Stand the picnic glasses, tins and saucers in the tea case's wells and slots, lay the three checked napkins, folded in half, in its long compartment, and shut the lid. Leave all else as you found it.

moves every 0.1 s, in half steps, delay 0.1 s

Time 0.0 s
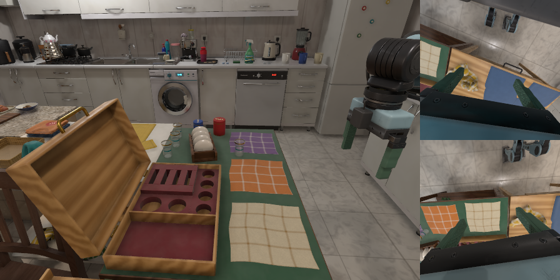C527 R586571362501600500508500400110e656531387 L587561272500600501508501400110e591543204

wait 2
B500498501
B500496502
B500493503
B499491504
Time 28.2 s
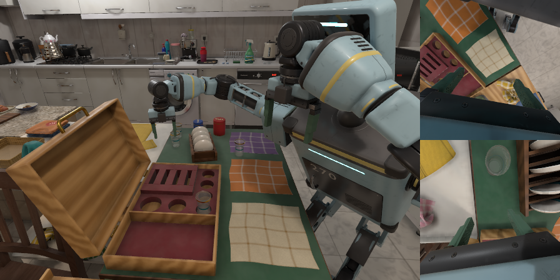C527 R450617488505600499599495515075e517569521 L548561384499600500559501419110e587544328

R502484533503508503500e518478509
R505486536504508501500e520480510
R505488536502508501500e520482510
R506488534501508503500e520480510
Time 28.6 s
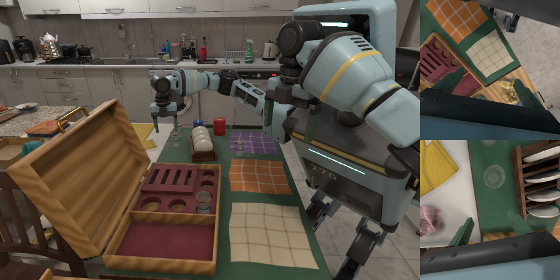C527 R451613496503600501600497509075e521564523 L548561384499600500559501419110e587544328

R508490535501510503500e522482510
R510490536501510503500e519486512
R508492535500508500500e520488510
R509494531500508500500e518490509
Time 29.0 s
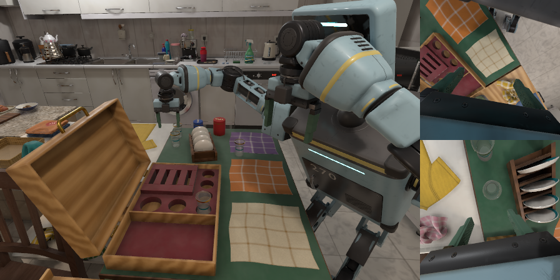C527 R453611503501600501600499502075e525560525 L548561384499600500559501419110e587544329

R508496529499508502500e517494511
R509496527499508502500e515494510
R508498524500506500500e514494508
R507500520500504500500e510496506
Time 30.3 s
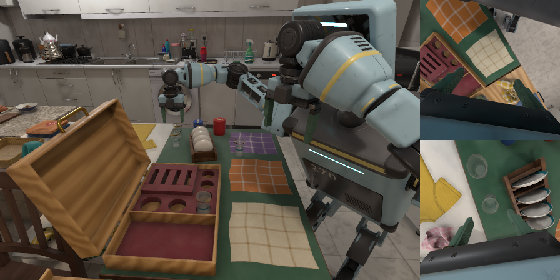C527 R456610513500600500600500492075e532558529 L548561384499600500559501419110e587544329

R501524503
R503534503
R501542503
R499548502
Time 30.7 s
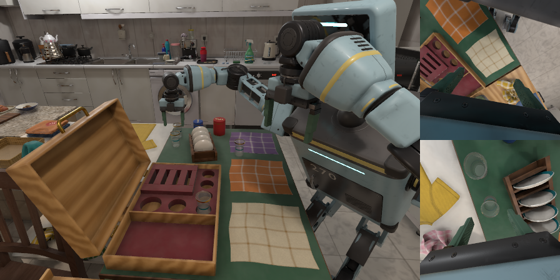C527 R457616514500600500600500492075e532559530 L548561384499600500559501419110e587544329

R500552500
R500550500
R500544500
R500540500
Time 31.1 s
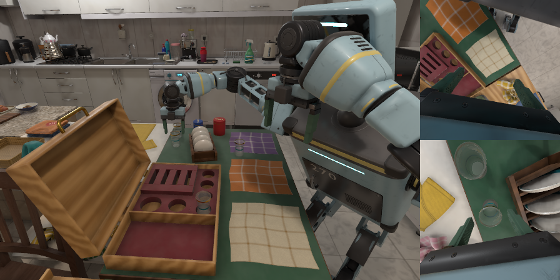C527 R457625514500600500600500492075e531563531 L548561384499600500559501419110e587544329

R500528500
R500516500
R500506500
hold
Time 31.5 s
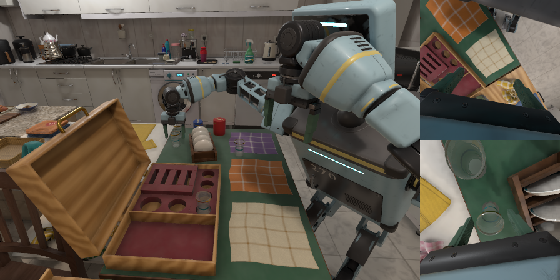C527 R457632514500600500600500492075e531565531 L548561384499600500559501419110e587544329

hold
R500500500500500500496
hold
R500500500500500500496
hold
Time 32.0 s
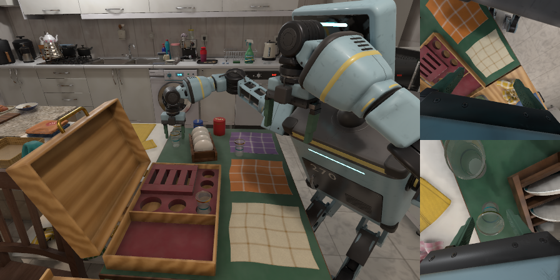C527 R457632514500600500600500492071e531565531 L548561384499600500559501419110e587544329

R500500500500500500496
hold
R500500500500500500496
hold
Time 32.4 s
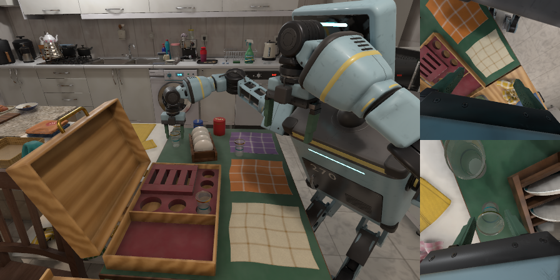C527 R457632514500600500600500492063e531565531 L548561384499600500559501419110e587544329

R500500500500500500496
hold
R500500500500500500496
hold
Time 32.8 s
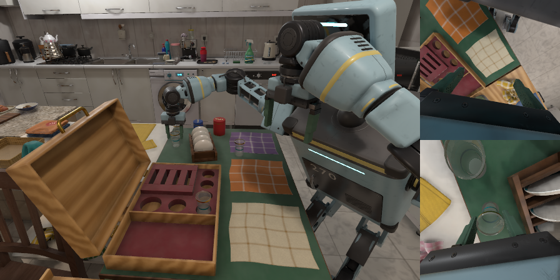C527 R457632514500600500600500492055e531565531 L548561384499600500559501419110e587544329

R500500500500500500496
hold
R500500500500500500496
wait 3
R500490500
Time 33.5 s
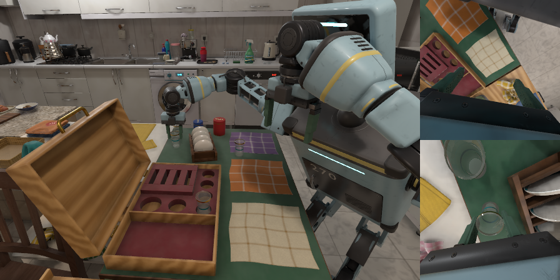C527 R457632514500600500600500492049e531565531 L548561384499600500559501419110e587544329

R500478500
R500458500
R503440499
R505426493e507472494
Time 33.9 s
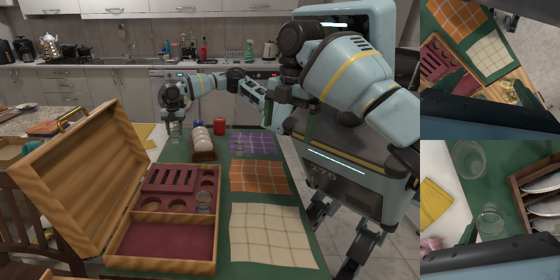C527 R457625514500600500600500492049e531563531 L548561384499600500559501419110e587544329

R506422483e507470492
R516432463e507470492
R523446445e509472493
R528466432e509476493
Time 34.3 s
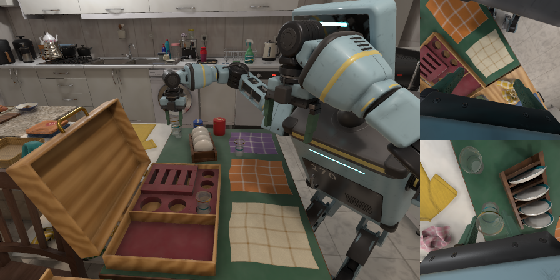C527 R458611510500600500600500492049e533557530 L548561384499600500559501419110e587543329

R532482422e507482494
R533494419e502486494
R533496419e499484491
R533498419
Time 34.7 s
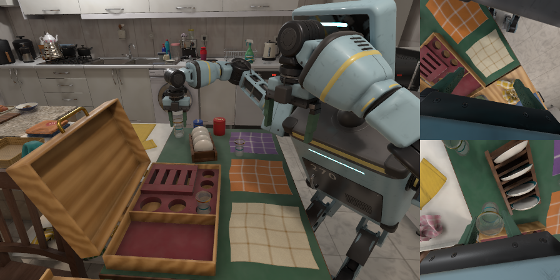C527 R466607492500600500600500492049e534553528 L548561384499600500559501419110e587543329

R533498419
R531498418
R531498418
R531498418
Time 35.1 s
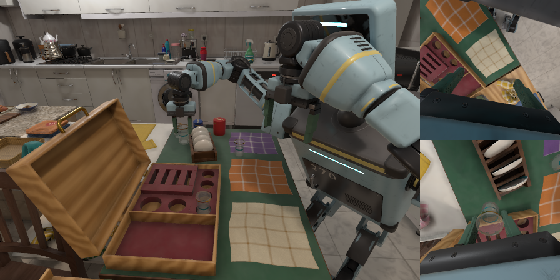C527 R473606474500600501600500492049e532549525 L548561384499600500559501419110e587544329

R531498418e485470466
R531498420e485464460
R530498417e485464456
R530500415e484466451
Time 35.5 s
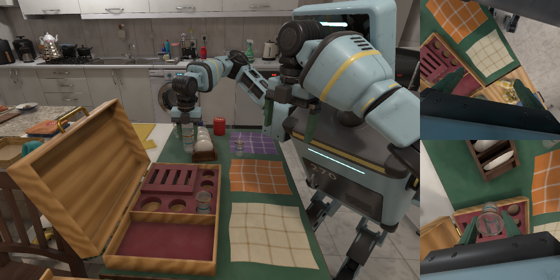C527 R480606457500600501600500492049e528543517 L548561384499600500559501419110e587543329

R530500417e486466447
R530498417497498501500e485464443
R528498416e484470442
R528498415e476486446
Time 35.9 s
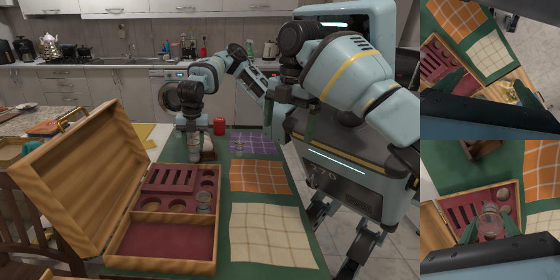C527 R486606439500600500600500493049e525535505 L548561384499600500559501419110e587543329

R528500416e468502449
R530502417e461512451
R528506421e458520452
R523526429e461522451
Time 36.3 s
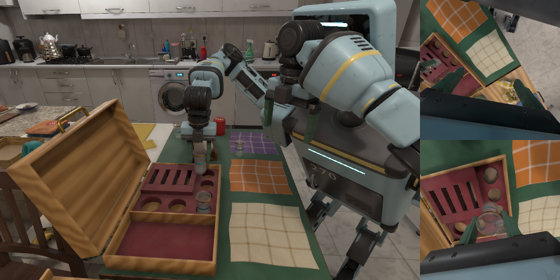C527 R492606423500600501600500493049e518534493 L548561384499600500559501419110e587543329

R518548443e461526455
R511560466e464534471
R503560486
R499546497
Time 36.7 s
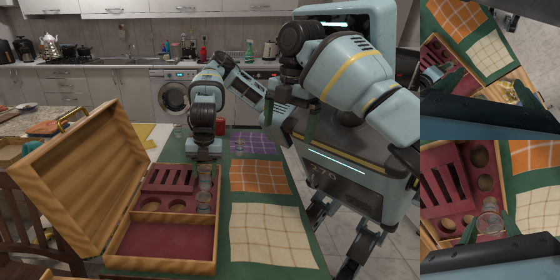C527 R496617411500600500600500493049e510540484 L548561384499600500559501419110e588543329

R500530500
hold
hold
hold
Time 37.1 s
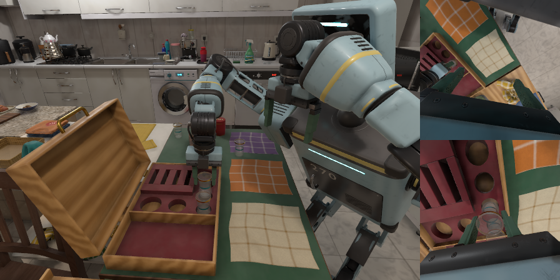C527 R496622411500600500600500493049e508542483 L548561384499600500559501419110e587543329

R500500500
hold
R499502502
R499506502
R499512502
R499518502
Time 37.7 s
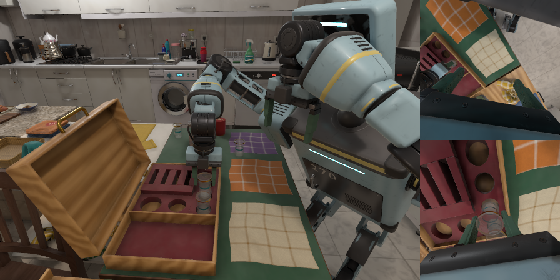C527 R496623411500600500600500493049e508543483 L548561384499600500559501419110e587543328

R500522500
R500524500
R500522500
R500520500
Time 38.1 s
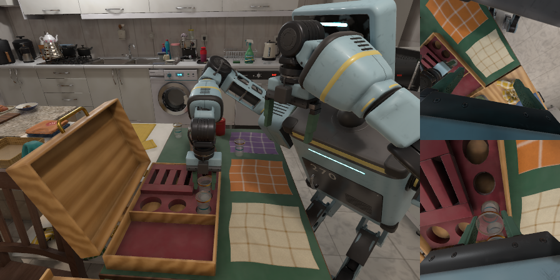C527 R496628411500600500600500493049e507544482 L548561384499600500559501419110e587544328

R500514500
R500508500
hold
hold
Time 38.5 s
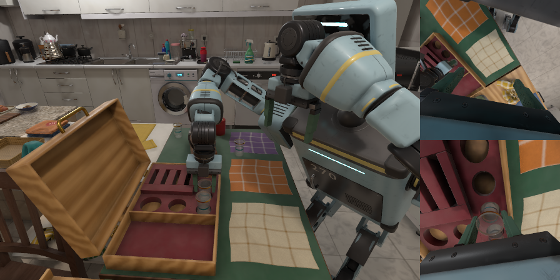C527 R496630411500600500600500493049e506545481 L548561384499600500559501419110e587543329

hold
R500504500500502500517
hold
hold
hold
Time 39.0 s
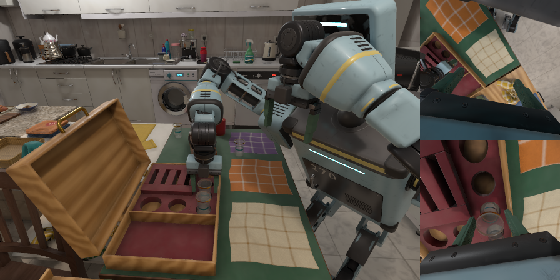C527 R496631411500600500600500492066e506545481 L548561384499600500559501419110e587544328

R500496500
R500488500
R500476500
R500460500
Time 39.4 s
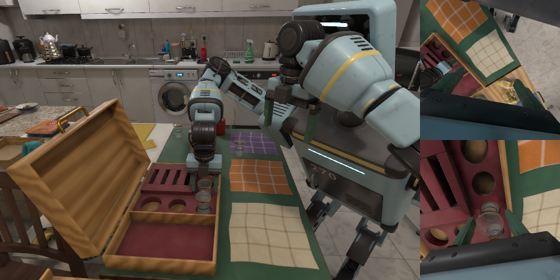C527 R496629411500600500600500492066e506544481 L548561384499600500559501419110e587544328

R499446502
R500434504
R497436514501500498504
R493440529
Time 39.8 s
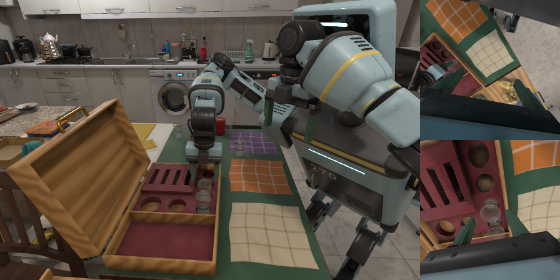C527 R496617412500600500600500492066e509541484 L548561384499600500559501419110e587544328

R488456543500500500506
R486470548
R489484541
R491492529
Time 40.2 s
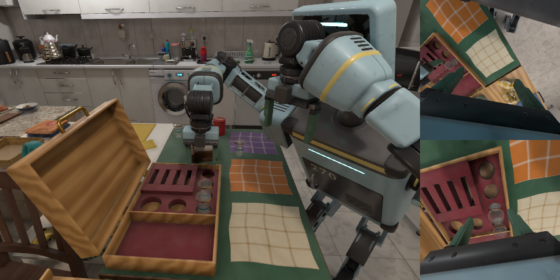C527 R494609419500600499600500492074e512541493 L548561384499600500559501419110e587544328

R496496516
hold
hold
hold
R497500501
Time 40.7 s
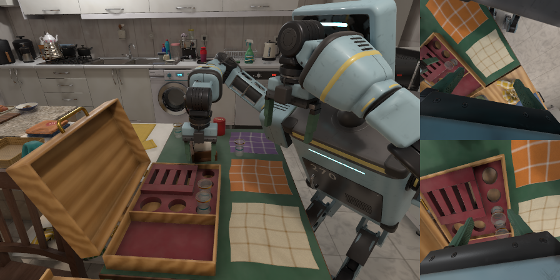C527 R493607423500600500600500492074e513543497 L548561384499600500559501419110e587544328

R492498505
R482496513
R468492522499500502500e508498512
R456490532500502504500e513494516
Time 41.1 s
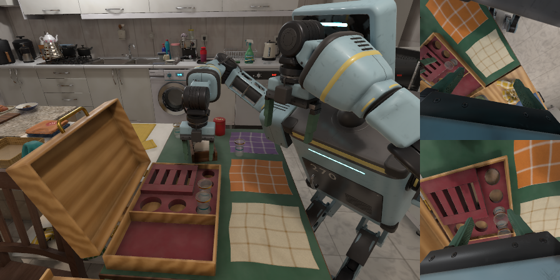C527 R490607425500600500600500492074e513543498 L548561384499600500559501419110e587544328

R447486544500502506500e516496521
R437484557500502506500e517500528
R430484572500504504500e518502531
R427484585500504504500e519504533
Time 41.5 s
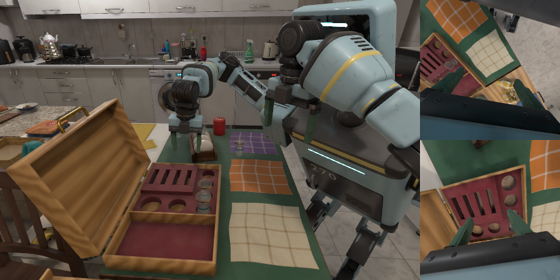C527 R480604434496600499600504491074e517543503 L548561384499600500559501419110e587544329

R426484598500504506500e522504536
R429486612e524508539
R433488624500502504500e524510539
R440494633e524514539
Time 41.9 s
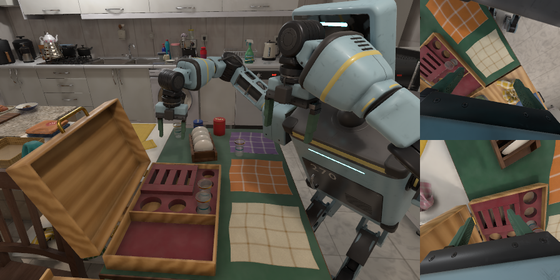C527 R462600458493600498599507488074e521544511 L548561384499600500559501419110e588543328

R449500643503502503500e524518539
R462508644504502501500e522520536
R472512646503502499500e521522534
R484520644503500497500e519524533
